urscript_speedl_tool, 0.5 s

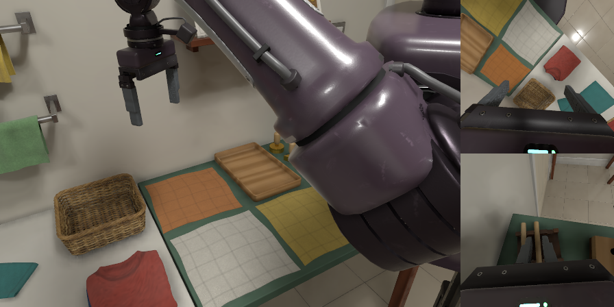R 363 596 1192, 47 77 43, 67 0 -74, 20. L -156 243 603, 0 100 0, -45 0 -89, 110. Base. Camera 648, -2 51 86, 100 4 0

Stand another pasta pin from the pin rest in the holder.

speedl(in_tool([-0.014, 0.002, 0.020, 0.00, 0.00, 0.00]), a=5) # right
rq_move(210) # right
speedl(in_tool([0.000, 0.000, 0.000, 0.00, 0.00, 0.00]), a=5) # left
rq_move(0) # left
set_base([0.000, 0.000, 0.000])
